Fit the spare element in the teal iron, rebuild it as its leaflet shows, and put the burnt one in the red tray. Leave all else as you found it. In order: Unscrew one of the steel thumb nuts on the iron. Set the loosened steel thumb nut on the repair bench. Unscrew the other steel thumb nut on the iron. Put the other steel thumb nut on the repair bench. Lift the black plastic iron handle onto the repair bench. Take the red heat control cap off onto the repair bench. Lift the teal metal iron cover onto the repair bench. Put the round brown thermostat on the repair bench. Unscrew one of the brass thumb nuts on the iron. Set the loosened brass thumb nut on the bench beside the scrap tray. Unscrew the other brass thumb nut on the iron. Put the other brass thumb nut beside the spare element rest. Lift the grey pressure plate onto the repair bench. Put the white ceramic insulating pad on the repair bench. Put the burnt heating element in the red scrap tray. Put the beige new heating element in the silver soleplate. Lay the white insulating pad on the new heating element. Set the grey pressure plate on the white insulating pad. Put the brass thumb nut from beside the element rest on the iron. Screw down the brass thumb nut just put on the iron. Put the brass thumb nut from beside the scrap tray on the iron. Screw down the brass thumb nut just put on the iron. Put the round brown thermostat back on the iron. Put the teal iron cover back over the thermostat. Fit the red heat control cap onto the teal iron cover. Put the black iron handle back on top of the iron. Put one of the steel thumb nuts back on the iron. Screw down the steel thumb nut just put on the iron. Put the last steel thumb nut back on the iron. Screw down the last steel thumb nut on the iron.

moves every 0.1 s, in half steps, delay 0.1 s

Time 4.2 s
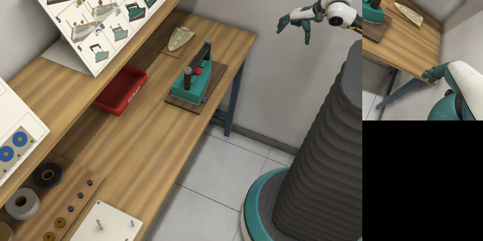C553 R610722519500600500420500559096t515488623i524605625m506606625r490540566l478539560e699698475

B518545512
B520552514
B521557515
B523561516
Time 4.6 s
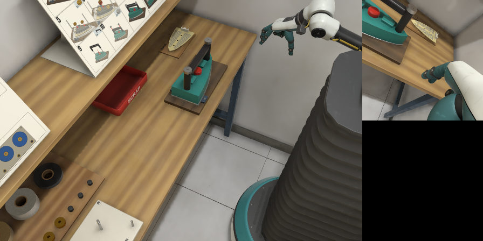C553 R589722500500600500417500556096t515488623i524605625m506606625r490540566l479539560e681698461

B524564517
B524563517
B523561517
B522558516
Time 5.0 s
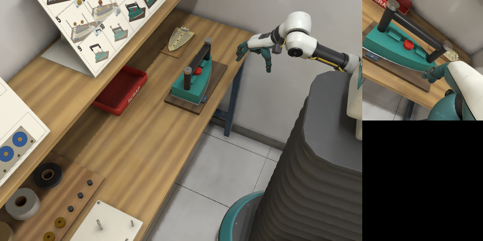C553 R565722476500600500415500552096t515488623i524605625m506606625r490540566l479539560e659697442

B520553514
B518546512
B515537510
B511529508
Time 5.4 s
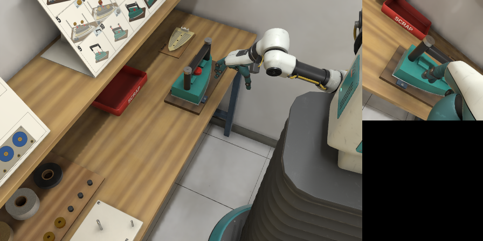C553 R547722457500600500413500549096t515488623i524605625m506606625r490540566l479539560e643697428

B507518505
B503507502
hold
hold
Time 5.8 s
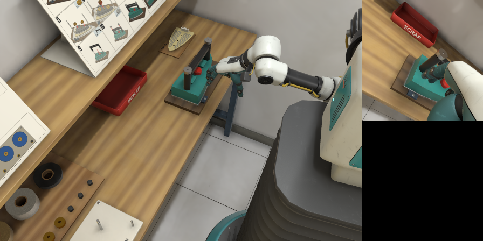C553 R544722453500600500412500548096t515488623i524605625m506606625r490540566l479539560e640697424

hold
hold
hold
hold
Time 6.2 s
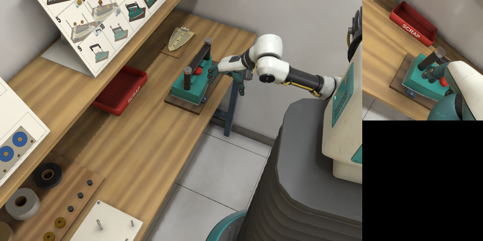C553 R544722454500600500412500548096t515488623i524605625m506606625r490540566l479539560e640697424

hold
hold
hold
hold
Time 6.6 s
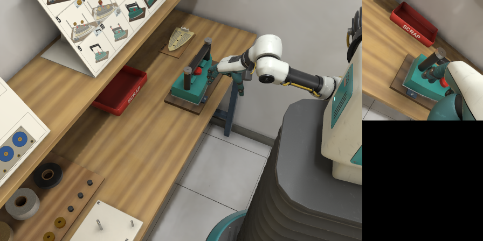C553 R544722453500600500412500548096t515488623i524605625m506606625r490540566l479539560e640697424

hold
hold
hold
hold
R493488525500512500500t500515502i500491501m500491500
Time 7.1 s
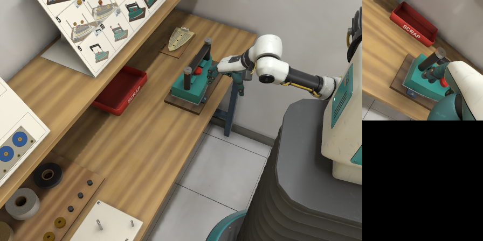C553 R544722453500600500412500548096t515488623i524605625m506606625r490540566l479539560e640697424

R490478556500524500500t500518502i500488501m500488500
R486466587498534499500t499516501i500488500m500488500
R483462605498542499500t499512500i500490499m500488500
R480458613500546500500t500513500i500490500m500488500
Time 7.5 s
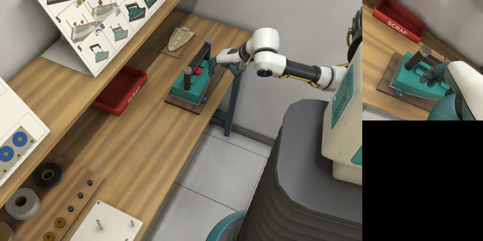C553 R543717466500600499422501562073t515505625i524592626m506594625r490540566l479539560e638689444

R480456613500548500500t500509500i500488500m500488500
R481454611500548500500i500489500m500488500
R481456611501548498500t500503500i500495500m500495500
R480458613503548500500t500498500i500499500m500499500
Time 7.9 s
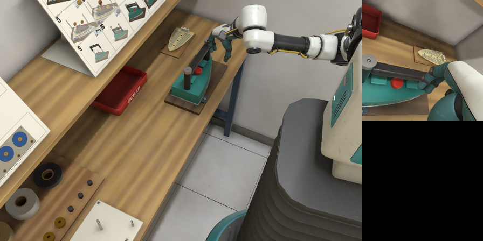C553 R539709489500600498446501584048t515515624i524578625m506579625r490540566l479539560e629680460

R480460608503548500500t501513498i499493499m500494499r500500499l500500499
R484466591503540500500t500501500i500498500m500498500r500501500l500500499
R488474566501530498500t501515497i499492499m500492498r500500499
R493484535501516498500t499495501i501503501m500501501r500500501l500500501
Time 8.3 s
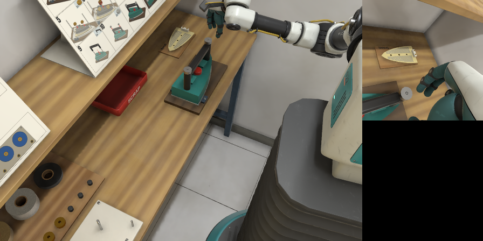C553 R536702509500600499473501596038t515521624i523574625m506575625r490540566l479539559e615679463

R497492510503506500500
hold
Ri500501500
hold
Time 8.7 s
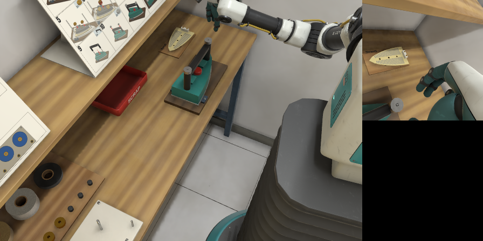C553 R535701512500600500478500598043t514518625i524576626m506576626r490540566l478539560e613680462

hold
hold
R501496498
hold
R501496498
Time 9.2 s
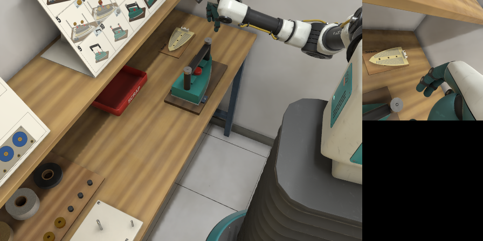C553 R535701512500600500478500598044t514517625i524576626m506576626r490540566l478539560e613680462

hold
hold
R493524502
R485550506
R480570507
